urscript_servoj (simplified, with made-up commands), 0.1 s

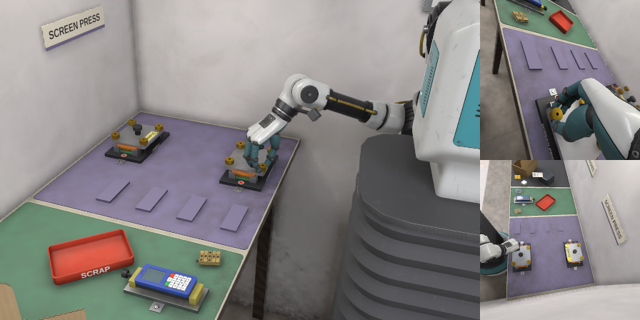R joints -7 34 120 49 -73 -24, 387 -275 55, 0 0 -100, 76 65 0, 15, tips 12 31 123, 25 62 125, 6 60 125, -10 40 59, -21 40 54. Torso joints 406. Base. Camera 197 781 687, 20 -84 -50, -97 -25 4
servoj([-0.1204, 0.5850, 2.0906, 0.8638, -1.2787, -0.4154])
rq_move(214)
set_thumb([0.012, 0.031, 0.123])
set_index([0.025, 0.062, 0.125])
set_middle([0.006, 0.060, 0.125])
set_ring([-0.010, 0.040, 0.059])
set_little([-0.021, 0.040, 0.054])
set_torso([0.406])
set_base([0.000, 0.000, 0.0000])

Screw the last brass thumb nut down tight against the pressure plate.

servoj([-0.1462, 0.5404, 2.1185, 0.7375, -1.2619, -0.2824])
rq_move(255)
set_thumb([0.020, 0.062, 0.110])
set_index([0.021, 0.044, 0.118])
set_middle([0.005, 0.047, 0.118])
set_ring([-0.010, 0.041, 0.057])
set_little([-0.021, 0.041, 0.052])
set_base([0.000, 0.000, 0.0001])
